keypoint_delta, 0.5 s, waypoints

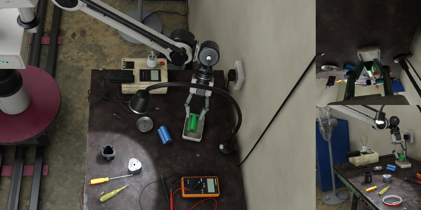R 222 1292 692, -10 84 -53, 98 0 -20, 32. Base. Camera 1345, 6 87 49, 100 -7 0

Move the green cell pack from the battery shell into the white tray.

R505507490513508513490508517 B500500500
